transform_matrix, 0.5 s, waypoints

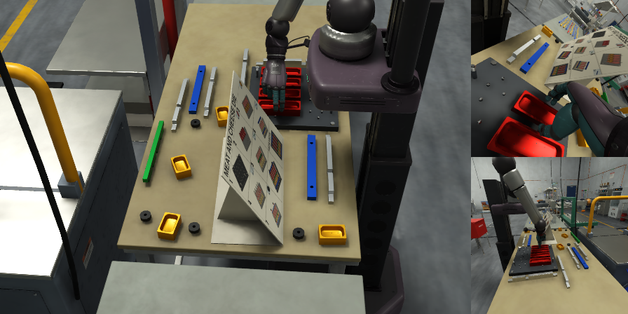R 232 -175 915, -1 0 -100, 2 100 0, 50, tips 15 13 124, 24 79 126, 6 78 125, -10 43 56, -22 41 51. Base. Camera 207 1258 2058, 9 -71 -70, -100 -9 -3
matrix: -1.000 0.016 -0.006 0.232 0.016 1.000 -0.001 -0.175 0.006 -0.001 -1.000 0.915; gripper: 0.050; thumb: 0.015 0.013 0.124; index: 0.024 0.079 0.126; middle: 0.006 0.078 0.125; ring: -0.010 0.043 0.056; little: -0.022 0.041 0.051
base: 0.000 0.000 0.000

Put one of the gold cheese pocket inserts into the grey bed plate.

matrix: -0.959 0.280 -0.042 0.322 0.279 0.960 0.009 -0.142 0.043 -0.003 -0.999 0.970; gripper: 0.054; thumb: 0.014 0.012 0.124; index: 0.024 0.081 0.126; middle: 0.006 0.081 0.125; ring: -0.010 0.040 0.063; little: -0.021 0.039 0.058
